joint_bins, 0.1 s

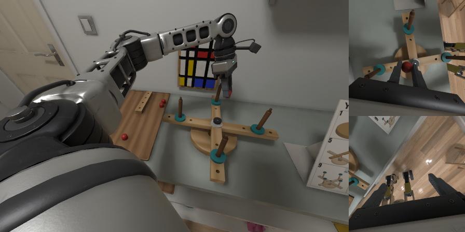R joints 116 49 -93 116 -67 98 -112, 363 -178 269, 0 0 -100, 0 -100 0, 110. L joints 97 51 -84 81 107 -87 136, 520 245 227, 8 -33 -94, -97 -24 0, 27. Torso joints 387. Base. Head 49 41. Camera 95 64 468, 49 57 -66, 76 -65 0

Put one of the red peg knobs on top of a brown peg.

128 128 128 128 128 128 128 255 128 116 129 124 126 129 136 1 128 128 128 128 128 128
